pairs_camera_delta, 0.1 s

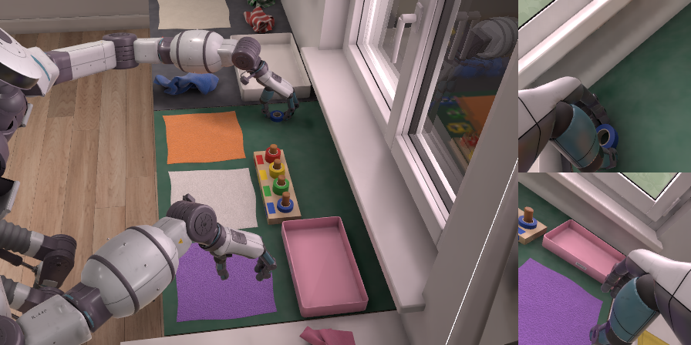R -41 239 1423, -4 73 69, 99 -8 15, 62, tips 21 17 153, 30 99 154, 6 99 155. L 64 -203 2052, -4 73 69, -100 -6 1, 43, tips 22 -24 153, 30 -87 155, 6 -89 155. Base. Camera 1287, 4 -72 -69

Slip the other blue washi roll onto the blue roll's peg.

R: grip=-1 thumb thumb_x=+0 thumb_y=+0 thumb_z=+0 index index_x=+0 index_y=+0 index_z=+0 | L: position x=+0 y=+0 z=+0 grip=-16 thumb thumb_x=+0 thumb_y=+0 thumb_z=+0 index index_x=+0 index_y=+4 index_z=+0 middle middle_x=-1 middle_y=+1 middle_z=+0 | base forward=+0 left=+0 turn_left=+0.0
